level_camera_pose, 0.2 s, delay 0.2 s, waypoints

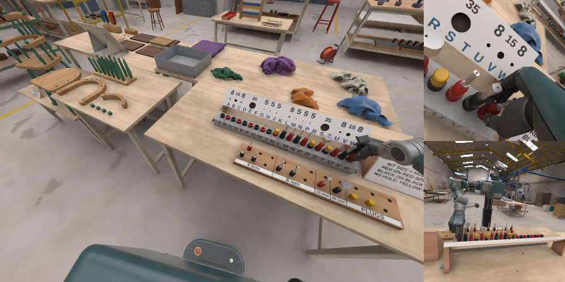R 596 532 330, 3 100 2, 46 -3 89, 10, tips 15 34 124, 23 58 125, 5 59 125, -10 43 56, -22 42 51. Base. Camera 616, 0 79 61, 100 0 0
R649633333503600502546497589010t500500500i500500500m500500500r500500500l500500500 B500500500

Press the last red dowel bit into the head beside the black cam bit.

R650633333502600500546499589012t500499500i500501500m500501500l501499501
